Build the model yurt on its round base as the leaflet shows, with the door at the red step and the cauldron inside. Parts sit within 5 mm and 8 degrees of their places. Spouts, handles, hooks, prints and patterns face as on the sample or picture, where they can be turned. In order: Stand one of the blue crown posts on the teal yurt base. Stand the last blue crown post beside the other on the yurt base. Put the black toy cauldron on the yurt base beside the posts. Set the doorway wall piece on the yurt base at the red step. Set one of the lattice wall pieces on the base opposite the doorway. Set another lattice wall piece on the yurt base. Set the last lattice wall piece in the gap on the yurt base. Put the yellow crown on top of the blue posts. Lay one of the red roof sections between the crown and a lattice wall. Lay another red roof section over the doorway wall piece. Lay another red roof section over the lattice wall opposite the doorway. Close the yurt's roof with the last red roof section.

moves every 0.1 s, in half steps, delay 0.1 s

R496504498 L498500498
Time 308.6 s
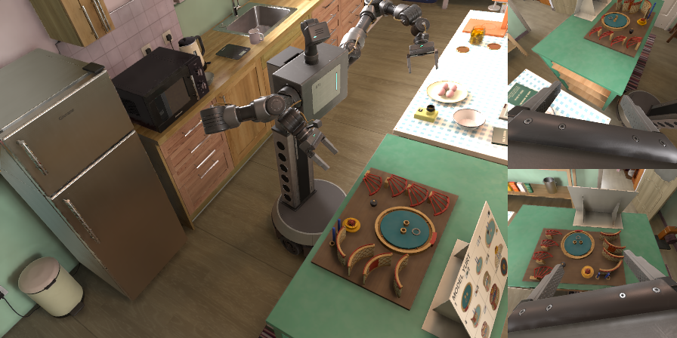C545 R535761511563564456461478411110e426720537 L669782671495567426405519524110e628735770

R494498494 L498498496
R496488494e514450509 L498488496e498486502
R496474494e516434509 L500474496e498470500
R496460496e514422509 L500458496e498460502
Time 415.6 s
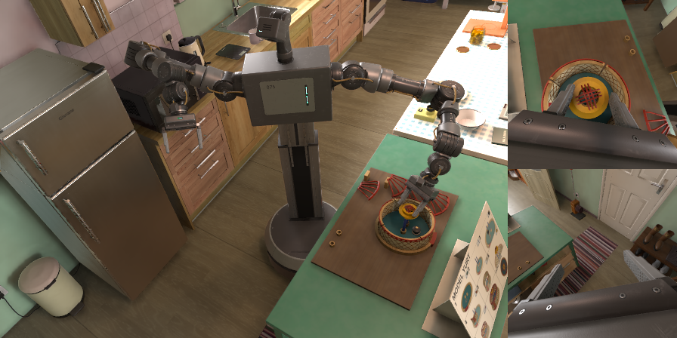C545 R401727511507564423406479474110e359675609 L603818489449581470451501587064e658748566

L502510504498500494500
L502514502
L502514500
L502516498
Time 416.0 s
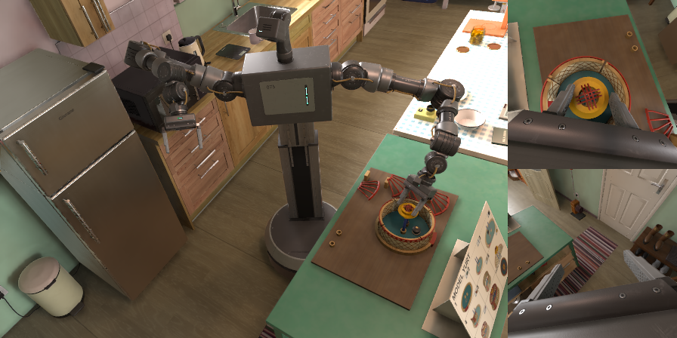C545 R401727511507564423406479474110e359675609 L603820490452582469451504587064e659747567

L502516498500502500500
L502516500500504500500
L502518502
L502522500
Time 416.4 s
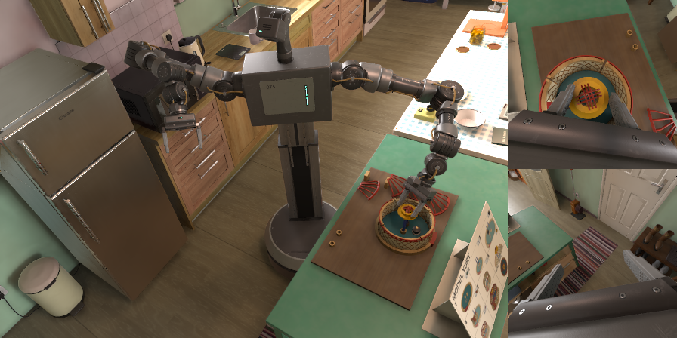C545 R400727511507564423406479474110e359675609 L603821490452582469452505588064e658749567

L504522500502502500500
L504522500
L504526500
L504532500
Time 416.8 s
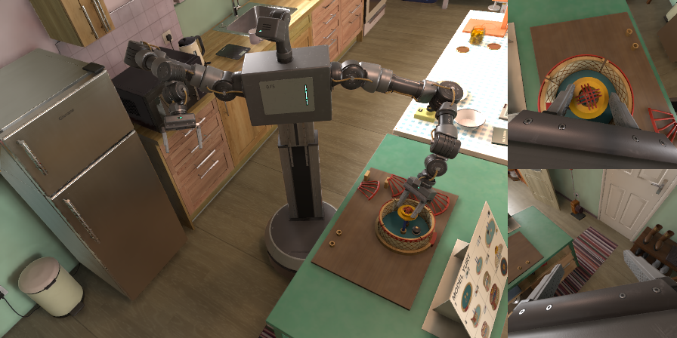C545 R400727511507564423406479474110e359675609 L603822490451582469453505588064e658750567

L504536500
R512502492 L508508496500500500500
L508508496
hold
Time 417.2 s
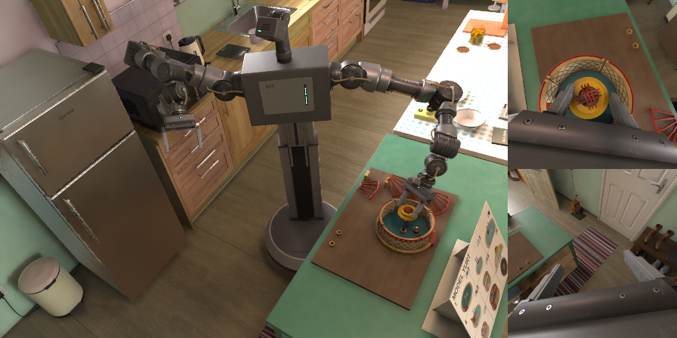C545 R400727512507564423406479474110e359675609 L603822490451581469453506588064e658749567

hold
R500500498500500500500
R502500498
hold
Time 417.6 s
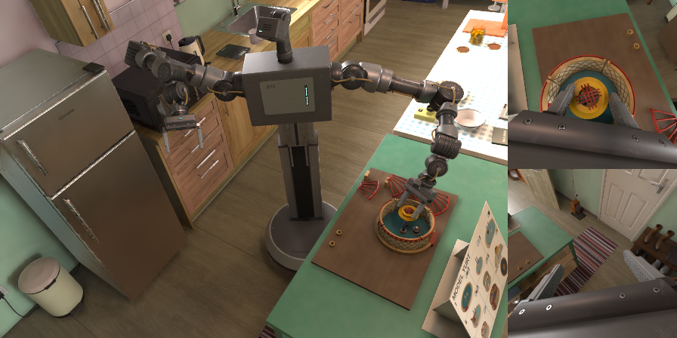C545 R401727511507564423406479473110e359675609 L603822489451581468453506588064e658749567

L502508500
L502508504
L500508506502500500512
hold
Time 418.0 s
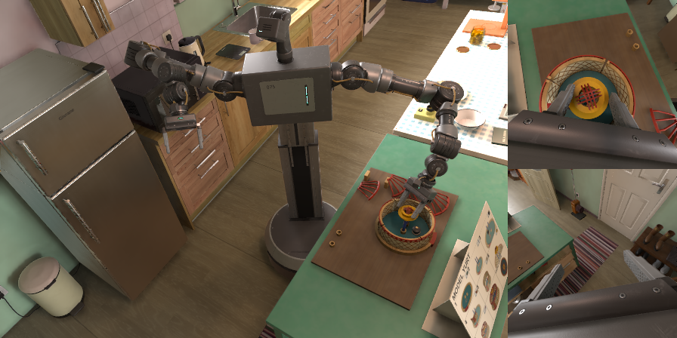C545 R401727511507564424406479473110e359675609 L603822489451581468453506588064e658749567

L500506502
hold
L504502500
L506498502
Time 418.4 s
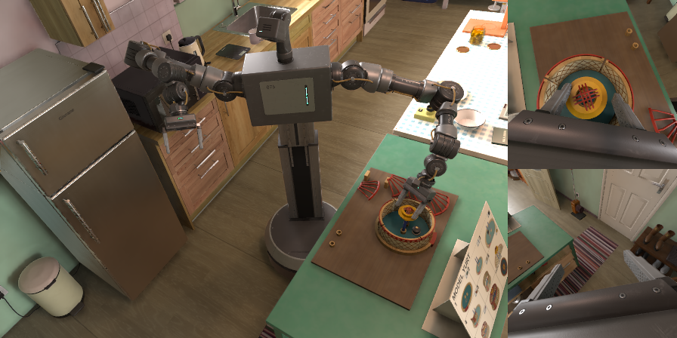C545 R401727511507564424406479473110e359675609 L603823490451582469453506588076e658749567

L510490504
L516480505
L518476507
L516482505
